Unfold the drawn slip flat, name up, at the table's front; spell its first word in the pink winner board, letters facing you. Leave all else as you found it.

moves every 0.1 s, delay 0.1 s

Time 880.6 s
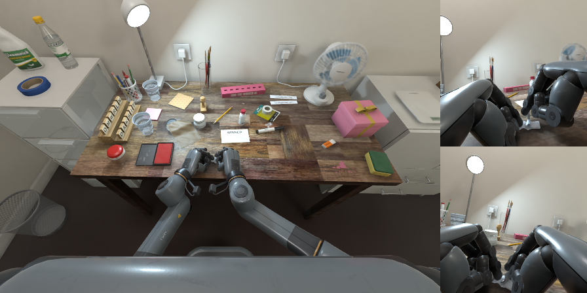C555 R501652344457570557521446581000t524543581i524547624m506544575r487540567e583617240 L492655344562564545505554416000t524456581i523458621m506456575r487460567e438620221 E500555

R503503496
R503504496
R503505497 Li499509495
R503505498
hold
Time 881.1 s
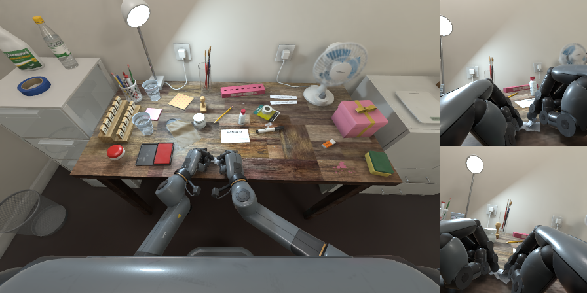C555 R503654342457569557521446581000t524543581i524547624m506544575r487540567e584616239 L492655344563564545505554416000t524456581i523458621m506456575r487460567e438620221 E500555

R501502500
R500502500
hold
R500499501
R500497501
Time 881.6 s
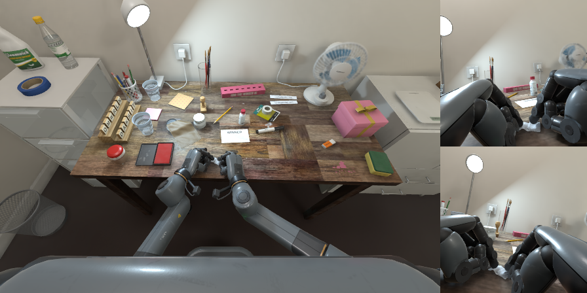C555 R503654342457570557521446581000t524543581i524547624m506544575r487540567e584616239 L492655344563564545505554416000t524456581i523458621m506456575r487460567e438620221 E500555

R501495500
R501494500
R502494500
R504493500
R507492499
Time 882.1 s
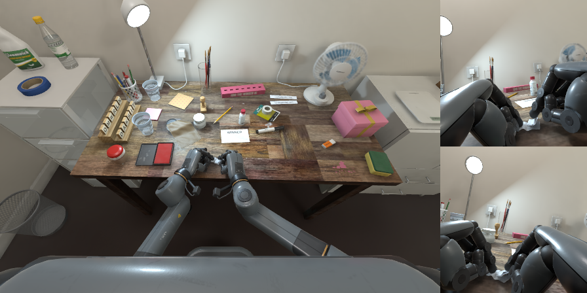C555 R504651342457570557521446581000t524543581i524547624m506544575r487540567e586616238 L492655344563564545505554416000t524456581i523458621m506456575r487460567e438620221 E500555

R508491499
R506495499
hold
hold
hold
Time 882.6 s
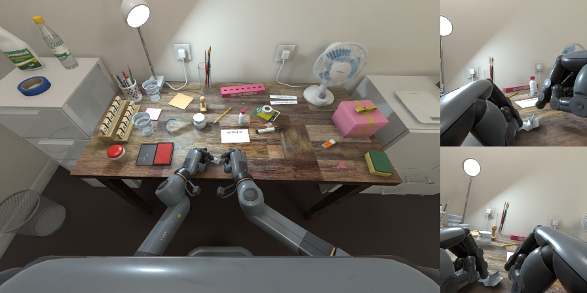C555 R507649341457570557521446581000t524543581i524547624m506544575r487540567e588615236 L492655344563564545505554416000t524456581i523458621m506456575r487460567e438620221 E500555

R494501497
R490501493
R490502496 L499505499
R492503501
R495504503
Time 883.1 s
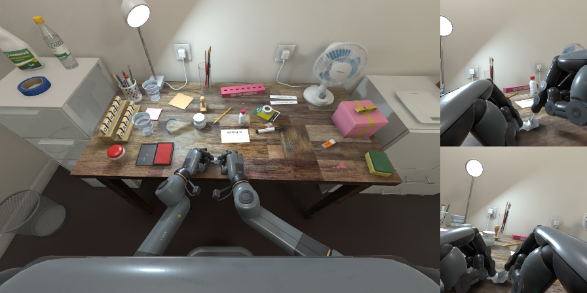C555 R503650340457570557521446581000t524543581i524547624m506544575r487540567e585616237 L492655344563564545505554416000t524456581i523458621m506456575r487460567e438620221 E500555

R498504502
R499503501
R500502500
R501502499
R503502499
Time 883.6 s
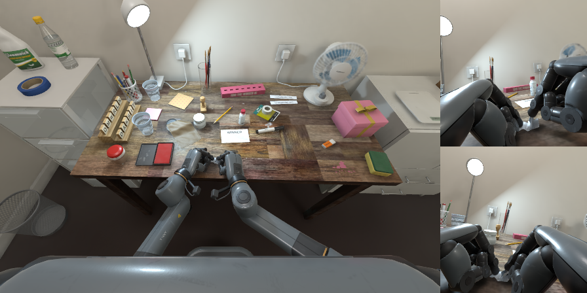C555 R502651340457569557521446581000t524543581i524547624m506544575r487540567e584616237 L492655344563564545505554416000t524456581i523459621m506456575r487460567e438620221 E500555

R503502499
R503503499
R502503499
R502503499
R502504499
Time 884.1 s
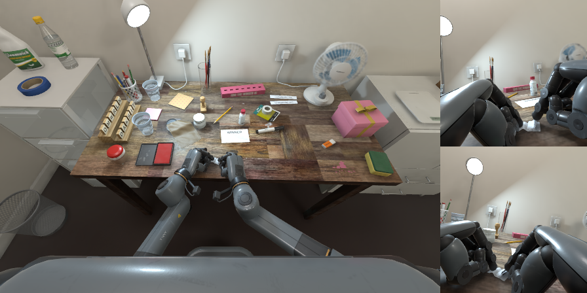C555 R504652339457570557521446581000t524543581i524547624m506544575r487540567e586616236 L492655344563564545505554416000t524456581i523459621m506456575r487460567e438620221 E500555

R501504500
R500503500
R500503500
hold
hold
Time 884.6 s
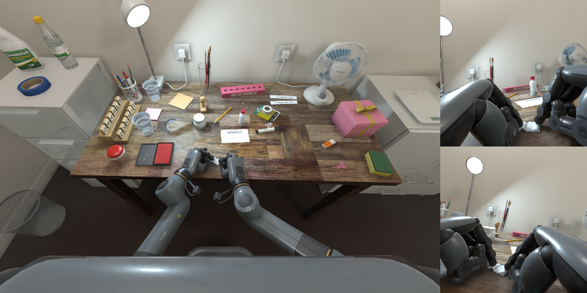C555 R504654339457570557521446581000t524543581i524547624m506544575r487540567e586616237 L491655344563564545505554416000t524456581i523459621m506456575r487460567e438620221 E500555

hold
hold
R500501500
R501501500
R501501500
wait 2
R501501500
hold
R501501500
